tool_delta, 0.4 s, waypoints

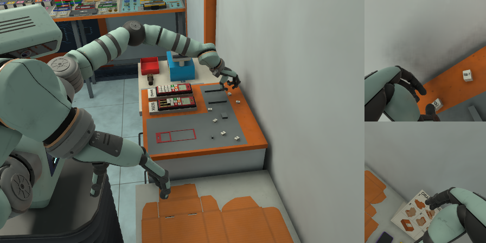R -91 358 318, 0 100 0, 100 0 3, 81, tips 13 -10 103, 18 89 104, 3 90 105. L 171 723 1172, 2 100 -5, -92 0 -39, 10, tips 15 -23 91, 14 -56 92, 6 -36 62. Base. Camera 1666, -2 60 80, 100 4 0

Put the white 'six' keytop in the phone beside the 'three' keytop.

R500500500 L500499520500500501501t500500500i500500500m500500500 B500500500
